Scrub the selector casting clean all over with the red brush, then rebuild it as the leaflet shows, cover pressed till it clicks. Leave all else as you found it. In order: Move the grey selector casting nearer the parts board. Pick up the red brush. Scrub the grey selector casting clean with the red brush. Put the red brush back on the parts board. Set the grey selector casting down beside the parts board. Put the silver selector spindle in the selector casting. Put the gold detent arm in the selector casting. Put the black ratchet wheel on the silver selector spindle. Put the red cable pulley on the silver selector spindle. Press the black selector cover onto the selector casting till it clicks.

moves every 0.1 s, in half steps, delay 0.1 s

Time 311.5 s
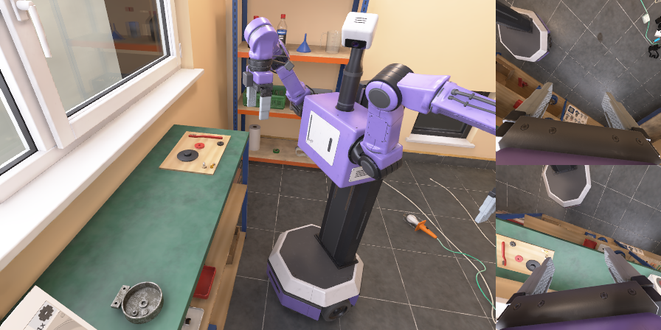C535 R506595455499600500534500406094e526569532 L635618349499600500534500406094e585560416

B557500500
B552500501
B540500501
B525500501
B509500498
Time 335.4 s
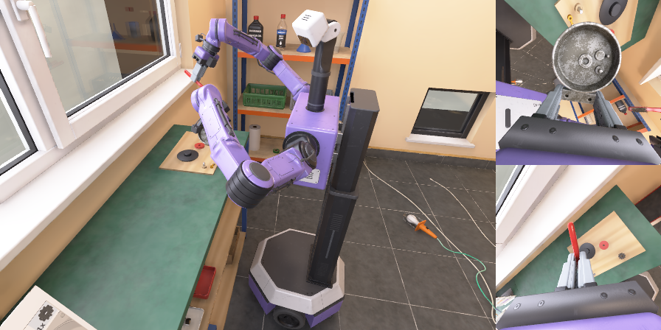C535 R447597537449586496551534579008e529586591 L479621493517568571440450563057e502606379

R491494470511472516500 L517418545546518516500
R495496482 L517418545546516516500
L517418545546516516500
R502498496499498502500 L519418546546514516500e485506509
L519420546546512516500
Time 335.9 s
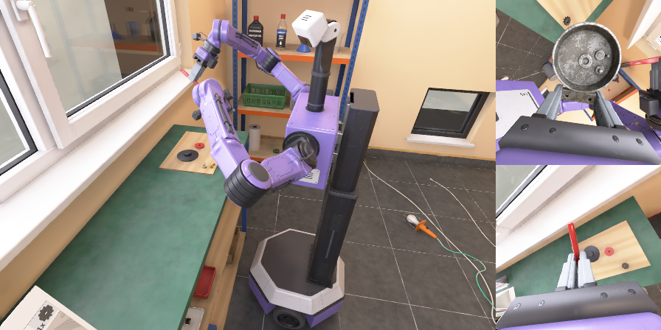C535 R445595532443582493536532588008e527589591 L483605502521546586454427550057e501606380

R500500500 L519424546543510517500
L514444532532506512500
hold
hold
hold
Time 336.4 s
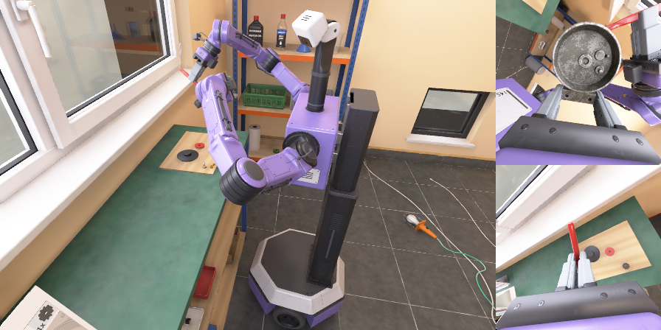C535 R445595532443582492535533588008e527589591 L486593508523527593463414534057e498607382

hold
hold
R497496488 L501500503502502501500
R492492473501500498500 L501498503504502502500
R489490465
R495492467
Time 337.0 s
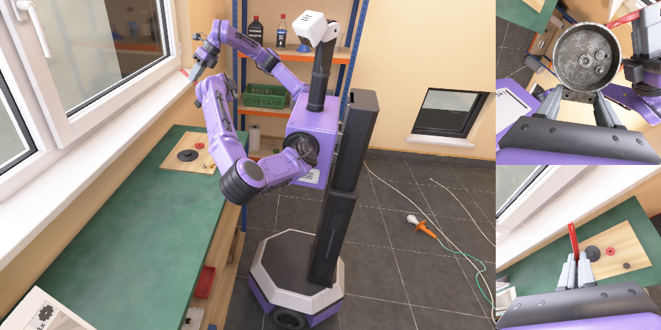C535 R445595531443582492535533588008e527588590 L486593509524526594463413534057e498607382

R513506471
R535522474
R553534473e513504525
R558536473e514504528
R545526478
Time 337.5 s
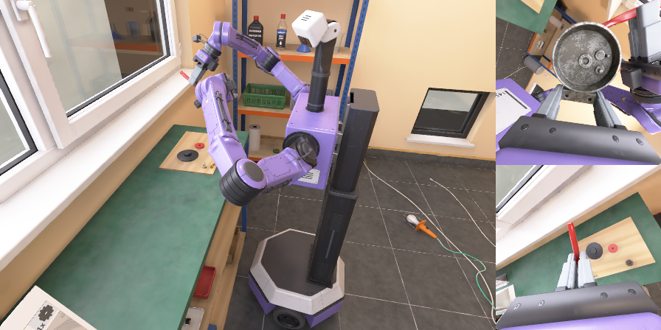C535 R448597525443582493535532588008e527587588 L486593508523526594463413533057e498607382

R523512488
R492488503
R464464517 L501500503
R444446528
R441440531
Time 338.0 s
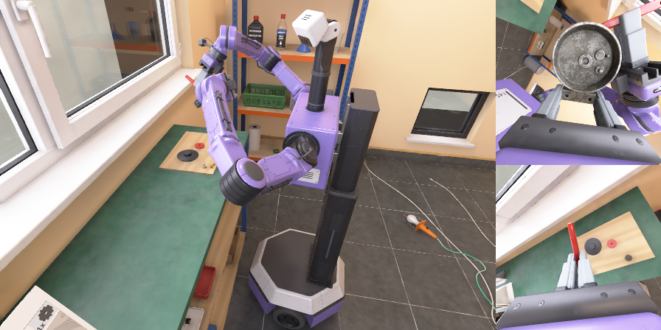C535 R451598524444582493535531588008e527587589 L486593508523526594463413533057e498607382

R455454524
R480476511
R523504493e505504513
R563526475e519504532
R593540462e527502543
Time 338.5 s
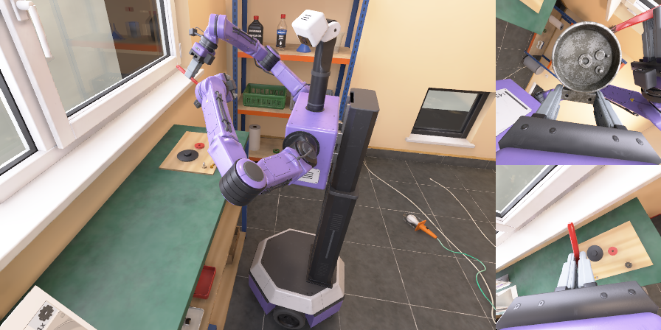C535 R444591527444582493535532588008e526585585 L486593508523526594463413533057e498607382

R601544459
R577534469
R540516483
R488482508
R445452526
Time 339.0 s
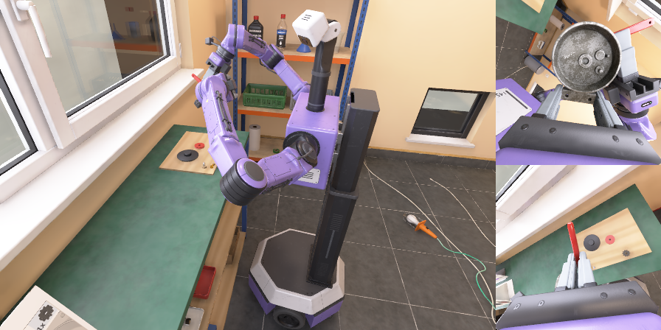C535 R459597522443582493535531588008e531585591 L486593508524526594463413533057e498607382

R416428542e475496458
R409422543497502501500
R431442533
R466468518
R523504493
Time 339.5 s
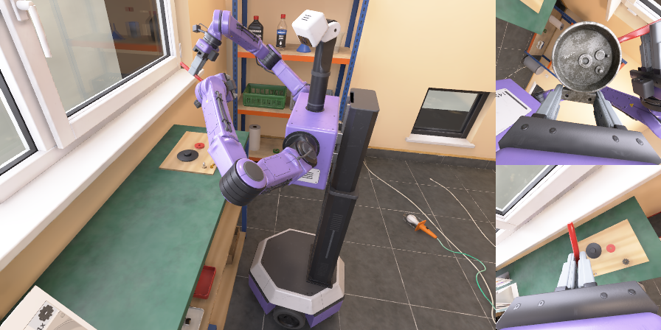C535 R446586528445583493535531588008e527584584 L486593508523526594463413533057e498607382

R571530472
R606548457e535498550
R614554454e536498547
R588542464e526498531
R546520481
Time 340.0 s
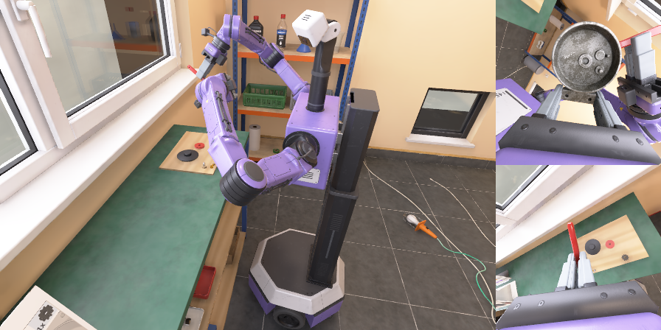C535 R457591524442581493534532588008e531583590 L486593508523526594463413533057e498607382

R491484505
R447452525
R417428540
R408422545e470494450
R431440533
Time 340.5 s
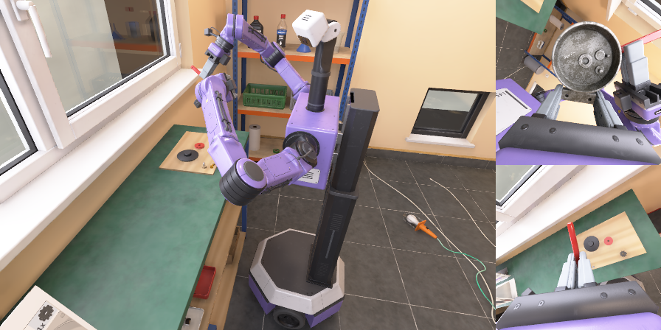C535 R456588525444583493535531589008e531582588 L486593508523526594463413533057e498607382

R466468518
R518502495
R561526476
R593540462
R601544459e534498541
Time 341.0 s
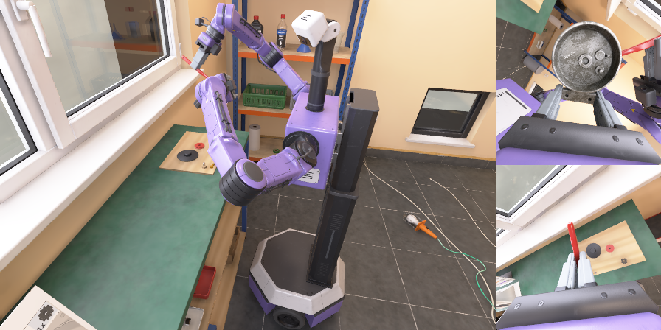C535 R451582528443582493535532588008e530581586 L486593508523525594463413533057e498607382

R578534467
R543518482
R497490501
R464464517
R444446528
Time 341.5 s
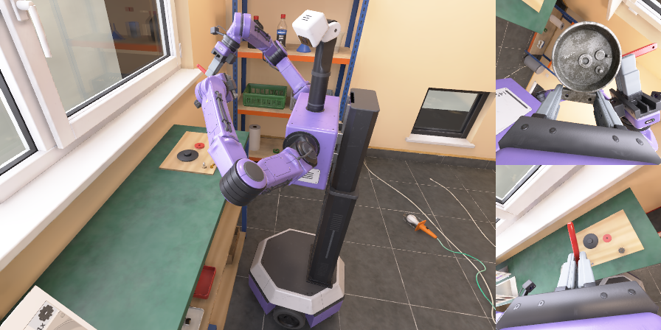C535 R464588523443582493534531589008e534581591 L486593508524526594463413533057e498607382

R438440532
R453454523
R476474514
R512498497
R542516484e512504523
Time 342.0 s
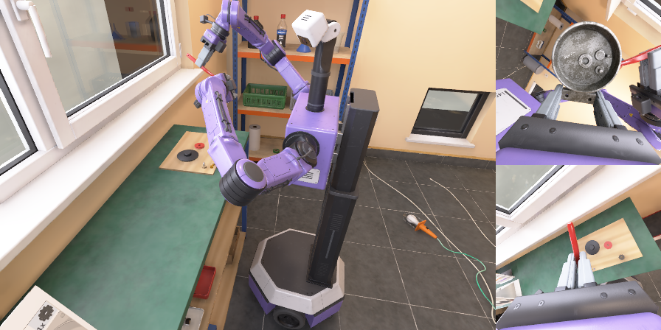C535 R454579528444583493535531588008e531579585 L486593508523525594463413532057e498607382

R561528475
R568532471
R551524479
R527512488
R490490502
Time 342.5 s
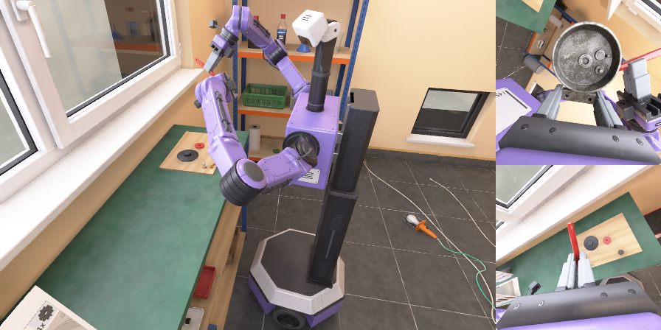C535 R463583524443582493534531589008e535579590 L486593508524525594463413533057e498607382

R463474514
R460472515
R479482508
R514504493
R543520482e513502521
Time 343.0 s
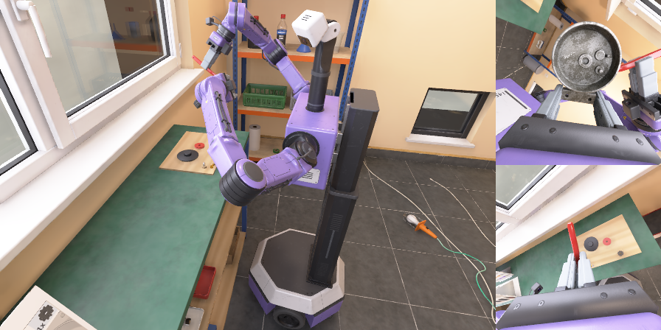C535 R460581526444583493535531589008e534579587 L485593508524525594463413533057e498607382

R546522481e511504520
R533520489496504500500
R522538505488514497500
R518558519480526496500
R514556522481526494500
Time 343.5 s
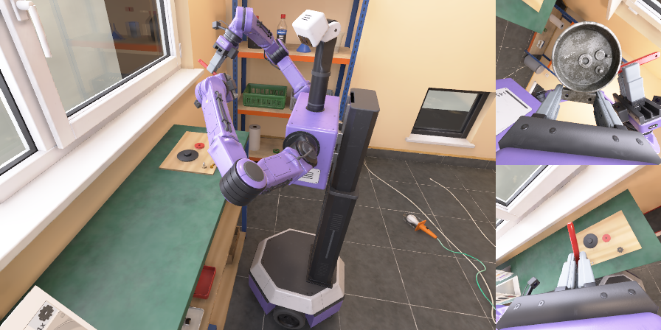C535 R466584524443582493536532588008e536579591 L486593508524525594463413533057e498607382

hold
hold
hold
hold
hold
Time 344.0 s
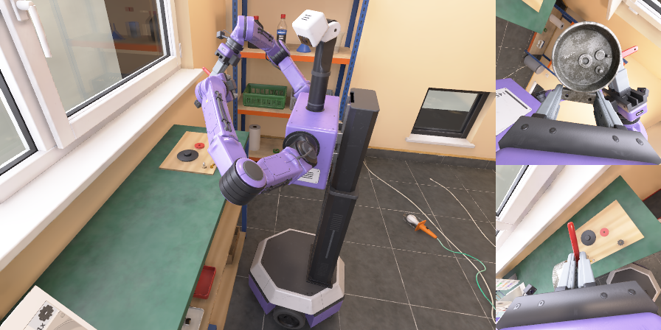C535 R468591527444583493546538580008e538581596 L486593509524525594463413533057e498607382

R508518506492512499500
R515538511484526497500
R523554512476538496500
R527558512472542494500e523514532
R530550511471542492500
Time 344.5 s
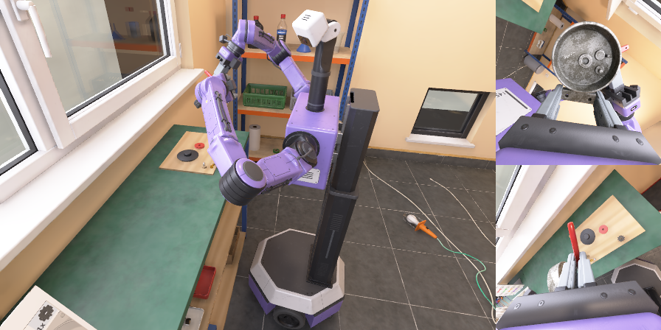C535 R469596528444583493554543572008e540582598 L486593509524525594463413533057e498607382

R532542512471542492500
R532532512471542492500
R535526511473542492500
R535524509473542492500
R534522506473542492500
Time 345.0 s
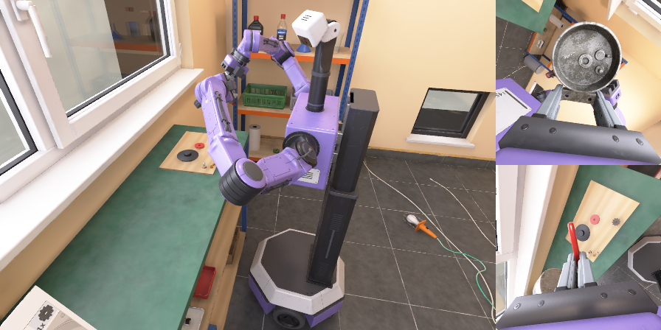C535 R475604530446584492574552543008e546583603 L486593509524525594463413533057e498607382

R533522504470542493500e527498514
R534522502470544493500e525498513
R536522498471544492500
R535522496473542492500
R534520491473542492500
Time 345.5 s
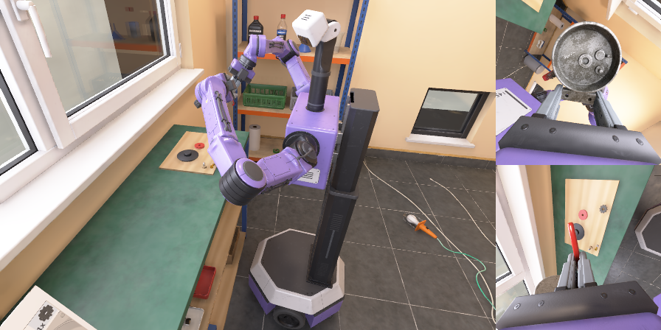C535 R482609531447585491584553509008e552582606 L486593509524525594463413533057e498607382

R533520489473542492500
R534518487470542493500
R532516488473540492500
R515510496480530496500 L500498500502502501500
R496502498 L500498500503502499500
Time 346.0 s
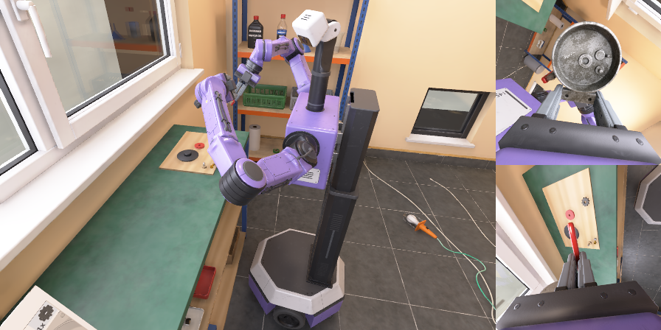C535 R488613529449585490584548474008e557580607 L486593509524525594463413533057e498607382

R480492476e475490478 L497492503499498487500
R473486447 L493488506494494473500
R477488444 L490482507490490463500
R487494466 L490482507490490458500
R502506516 L490480507489488456500
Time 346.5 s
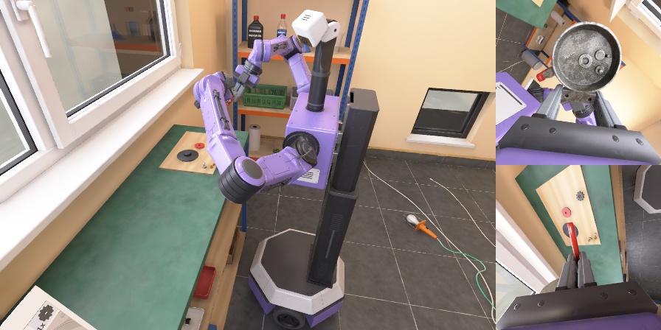C535 R486612523449586490583545467008e553577602 L485592509525525594454418534057e497606383

R514516557 L491482511489488456500
R514516563 L488484512489488456500
R508510536 L486484511489488456500
R494494484 L483486508489488456500
R484484443e468472458 L481486505487488455500
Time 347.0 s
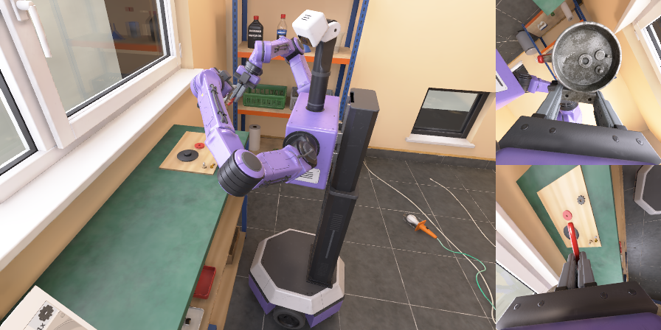C535 R487614529449585489583545467008e556580606 L482588512524524594430438534057e496602385

R485484441 L481488505489488456500
R490490467 L482490507490488454500
R505504519 L481492509489488456500
R515514559 L482492512489488456500
R516516562 L480494511487488455500
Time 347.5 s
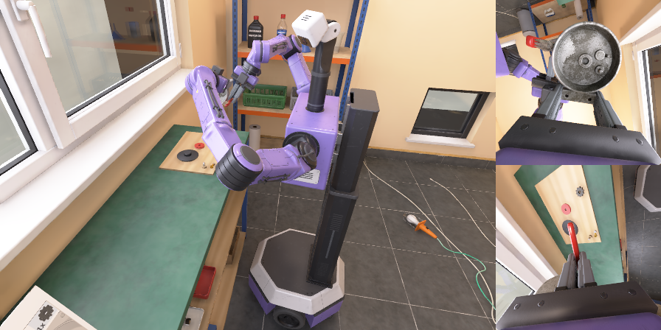C535 R485612522449585490583546467008e552576601 L478586512524524594412465532057e496599387

R509508534 L479494508487488455500
R495494482e486492487 L478496506487488455500
R486484443 L477498503489488456500
R485484441 L477500503489488456500
R490490467 L478502506489488456500
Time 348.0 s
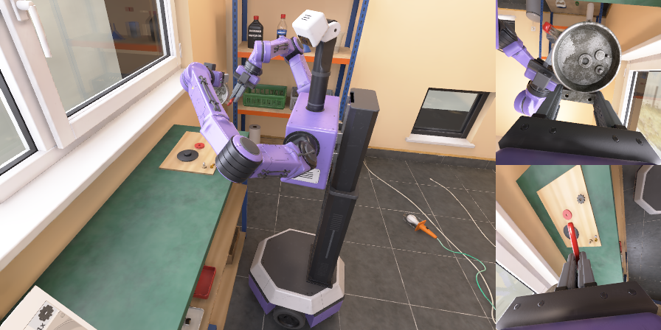C535 R486613526449585490583545467008e554578604 L474585514524525594403495526057e495596390

R505502519 L480502506489488456500
R515514559 L481504509490488458500
R516516562 L486504507492490468500
hold
hold
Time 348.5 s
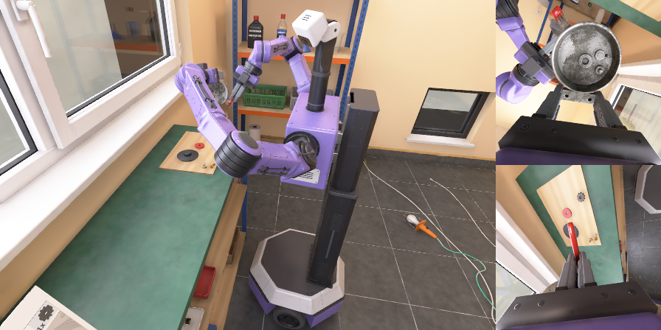C535 R487614527449585490583546467008e556579605 L469586515523525594404524517057e495594392

hold
hold
hold
R500500504 L495502502496498485500
R496496498 L488504501492494473500
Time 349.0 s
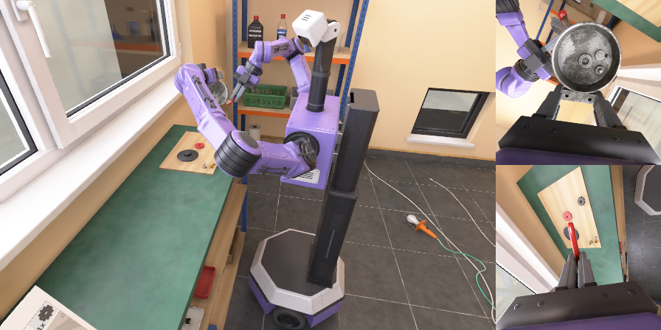C535 R487614529449585490583545467008e557580607 L469586515523525594405527516057e495593392

R490490469e477486477 L482508501489490460500
R482482442e463472455 L481510503488488458500
R483482440 L481512503489488456500
R489488465497502501500 L480514500490488454500
R504502515 L482514501490488454500
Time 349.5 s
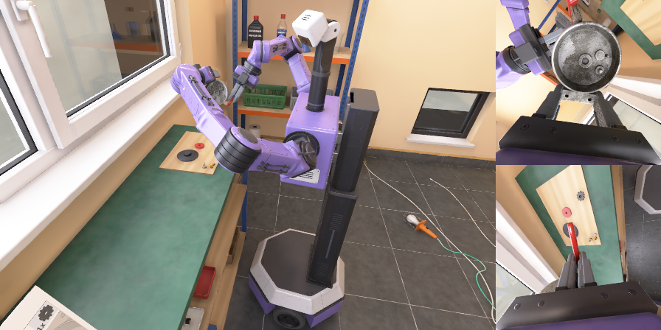C535 R486612523449586490583545467008e553577602 L465587516523526594413548508057e494592393

R514512557 L485516504488488453500
R514514563 L487516505487488455500
R508508536 L487518501487490455500
R494494484 L486518496489490456500
R484484443e468472458 L486520492489490456500
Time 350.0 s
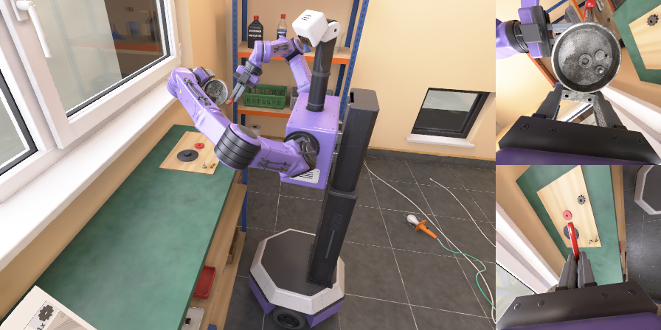C535 R487614529449585489583545467008e556580607 L462590517522526594431573497057e494590395

R483482440 L488522493487488455500
R491488466 L491524496487488455500
R505502519 L494524499487488455500
R515512559 L495524502489488456500
R515514561 L497522501489488456500
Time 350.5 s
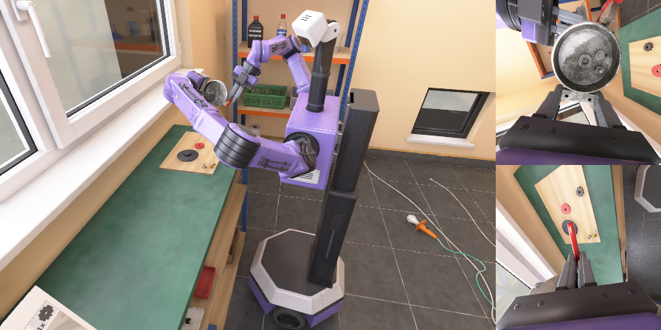C535 R485612522449586490583545467008e552577601 L459594515523526594457589486057e494590395

R507508534 L497522497487490455500
R495494482 L499524493487490455500
R483484444e467470457 L499524488487490455500
R485482441e466472454 L500526491489490456500e499502497
R489488467 L501526492489490456500e500504496
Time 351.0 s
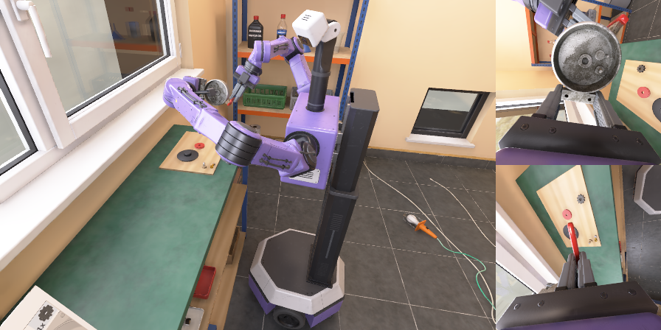C535 R486613526449586490583545467008e555578604 L458598515523527594487596476057e495589395

R503502519 L504526495489490456500
R514512558 L506524496489488456500
R515514561 L511522496488490458500
R509508534 L510524491488490458500
R495494482 L511522490488490458500
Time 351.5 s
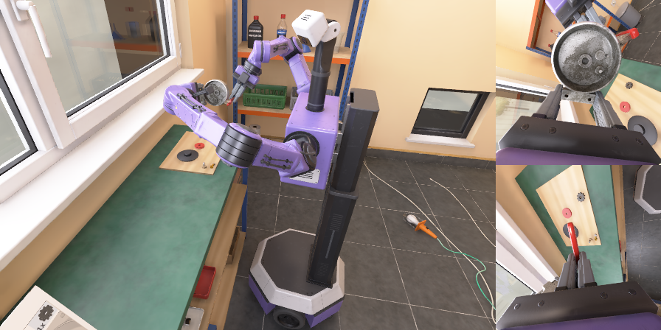C535 R487613527449585489583545467008e555580606 L458603513523526594518593469057e495589394

R483484444e469472456 L510524487487490455500
R482482442 L514522489489490456500
R490488467 L515522491489490456500
R503502517 L518520493488490458500
R514512557 L519518495488490458500
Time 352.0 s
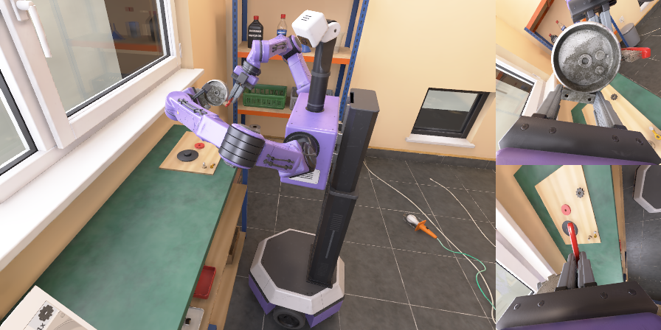C535 R485612521450586490583545467008e552577601 L459607511523526594548581465057e497589393

R515514561 L520518494488490458500
R508508536 L521518492488492458500
R494494484 L520516489488492458500
R483484444e467470457 L519514487488492458500
R483482440e466470454 L517512490491492466500
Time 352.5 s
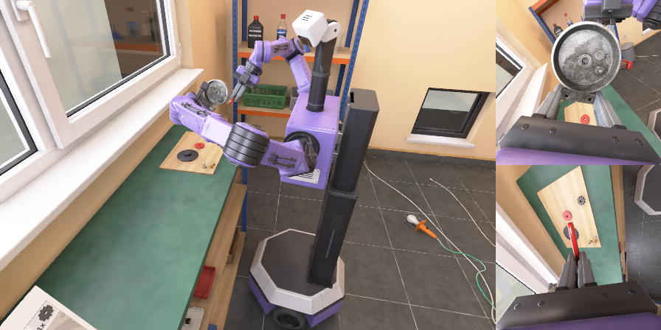C535 R487614529449585489583545467008e556580606 L462611510524527593572560464057e500588392

R489488465 L516510494493494475500
R503502517 L514506498496496485500
R514512558 L513504501495498487500
R515514561 L511504500497498488500
R508506536 L510504498497500488500
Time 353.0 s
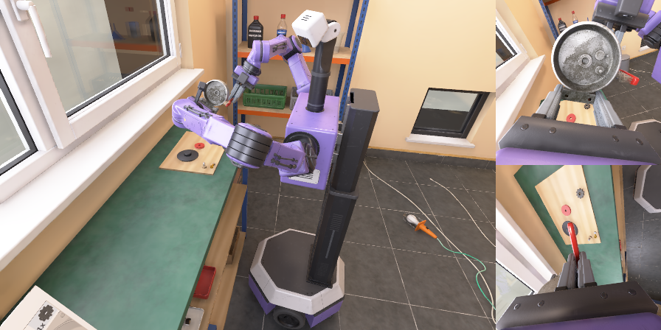C535 R486613524449586490583545467008e554578603 L464612509524527593583544466057e501587391

R494494484 L509504495497500488500
R483482444e468472458 L508502492497500488500
R485482441 L510504493497498488500
R491488466 L511504496496498489500
R505502518 L512504499496498489500
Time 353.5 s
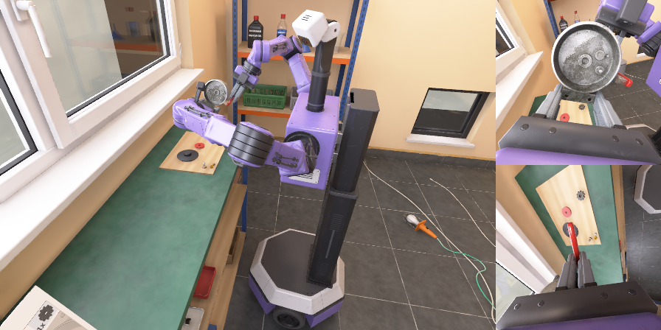C535 R485612523449586490583545467008e553577602 L466613508525527593588535467057e502586391

R514512558 L513502501496498489500
R515514561 L513502501496498489500
R506508536 L512502499497498488500
R494494484 L511504496497498488500
R483484444e467472457 L510504493497498488500
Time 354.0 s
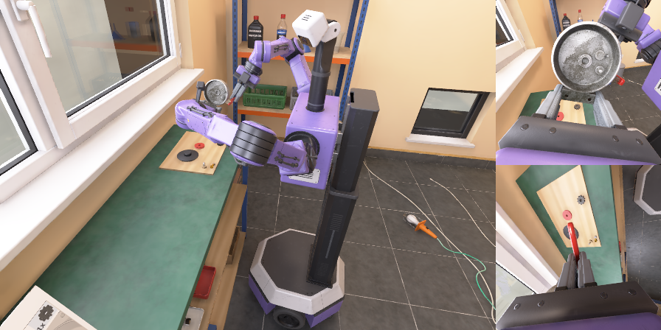C535 R487614529449585489583545467008e556580607 L467613508524527593591526469057e504585390

R483482440 L510502493499500488500
R489488465 L511502496498500490500
R503502517 L512502499496498489500
R514512558 L513502501496498489500e501506492
R515514561 L513502501496498489500e500512491
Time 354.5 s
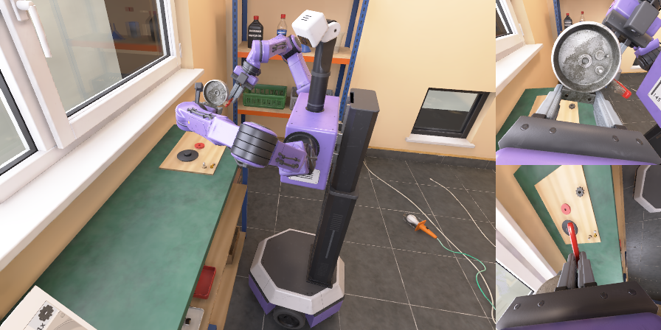C535 R485612522449586490583545467008e552577601 L468614507525526593594517470057e504585390

R508506536 L512502499497500488500e496516489
R494494484 L511502496497498488500e498514490
R483482444 L510502493497498488500e500512491
R485482441 L511502494497498488500e500512491
R491488466 L511502496496498489500e500512491
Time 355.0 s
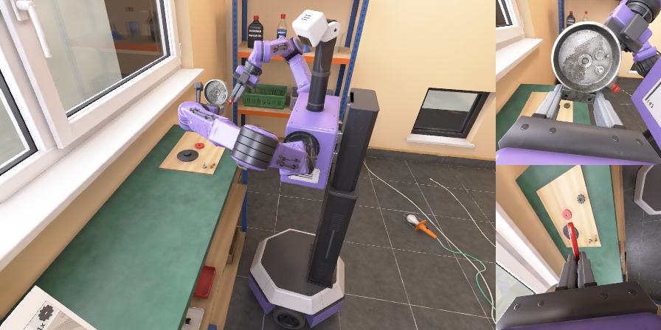C535 R486613526449586490583545467008e554579604 L470614507525527593596507473057e504587388

R503502517 L512502499496498489500e499512493
R514512558 L513500501496498489500e499512493
R515514561 L513500501497498488500e500514491
R508506536 L512498499499500488500e497514492
R494492484 L511500496499500488500e497514492
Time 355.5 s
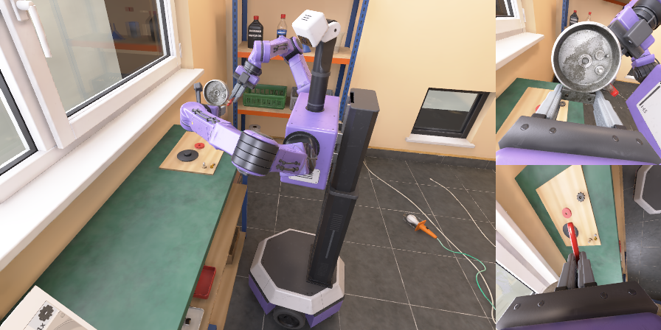C535 R487614527449585489583545467008e555580606 L471614507524527593597498475057e505589386

R486482448 L510500493499500488500e499512493
R492486468 L511502494497498488500e499512493
R507498514 L512502497496498489500e499512493
R535518565
R556530590
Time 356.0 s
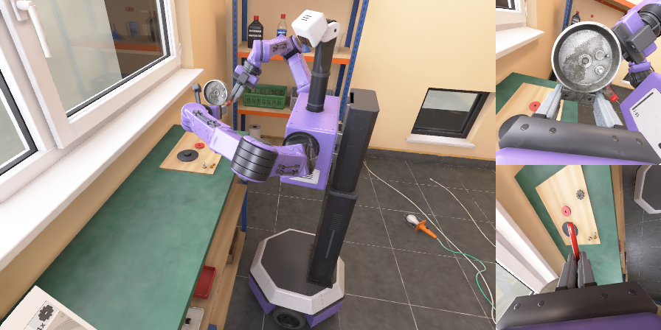C535 R486612524449586490583545468008e554578603 L472614506525526593597488478057e504592385

R551530573
hold
L499498497501500498500
hold
R502500501
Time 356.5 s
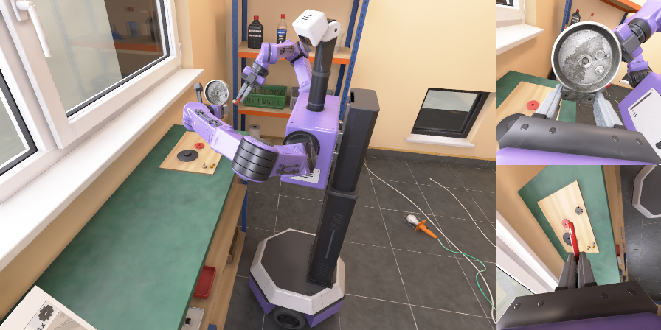C535 R494617536449585489582545466008e564585613 L474614506525527593597487477057e504592384

hold
hold
hold
hold
hold
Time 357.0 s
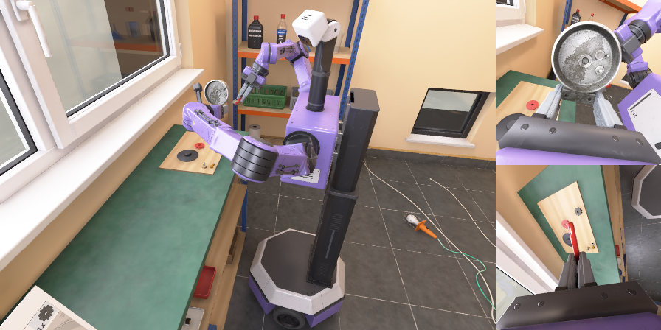C535 R494617536449585490582545466008e564585613 L474614506526527593596487477057e504592384

R502498501
hold
hold
hold
R511512500490506489500e496510505 L497514492494504513500e498510499
R521524498482514477500e497514507 L493530486488510527500e496508498
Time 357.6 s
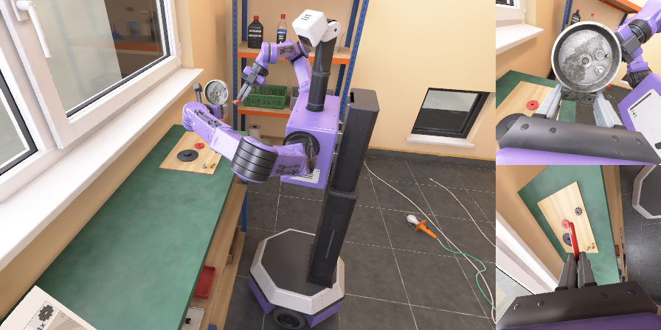C535 R494616536449585490582545466008e564585613 L473614506526527593596487477057e504592384

R527534494473520466500 L489544480482514540500e493514497
R526536490470522463500 L486548476481516544500e494508499
R524536486470522463500 L485550474478516545500e497500503
R523536482469522462500 L485548474479518543500
R522536479469522462500 L487548475477520542500
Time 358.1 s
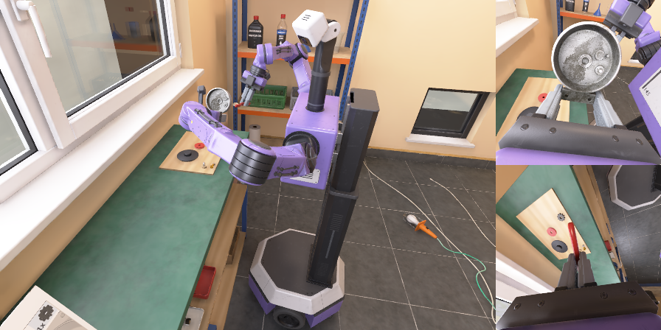C535 R498622535464591481584522451008e563588614 L471622503525542587595507470057e503594384

R520534478469522462500 L487548475477522542500
R519532478470522463500 L487548475477522542500
R518532475470522463500 L487548475478524540500
R517532472470522463500 L487548475477526538500
R516532470469522462500 L486548472478528536500
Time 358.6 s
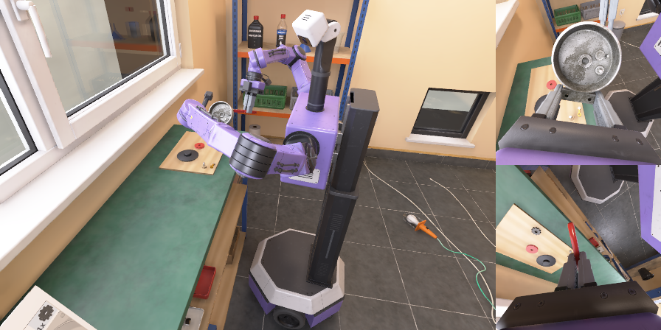C535 R502629530484592465577490437008e561590616 L469631498521562575584527453057e503591386

R514532469469522462500 L486548472476528535500
R512532468469522462500e484532512 L486548472476530535500
R513530466469522462500 L486546472477530533500
R511530465468522464500 L488546473475532533500
R509528465470522465500 L486546472476534531500e489488519
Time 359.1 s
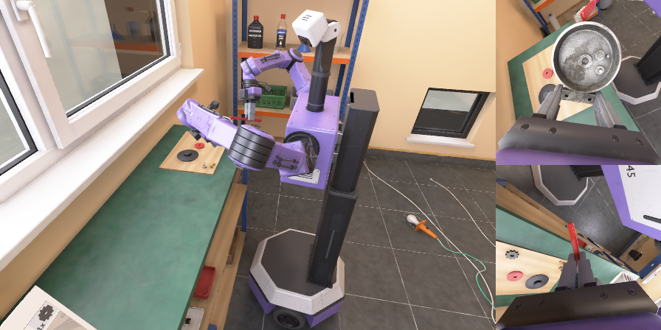C535 R505636524500585447560458432008e558595617 L466641492517578560565537433057e502587390

R507528464470522465500 L486546472474536530500e486488522
R505528463470522463500 L486544472474536528500e486490522
R504528460469522462500 L486544472473536525500e485488524
R503528460469522462500 L486544472474536524500
R501526459469522462500 L486544472472538523500
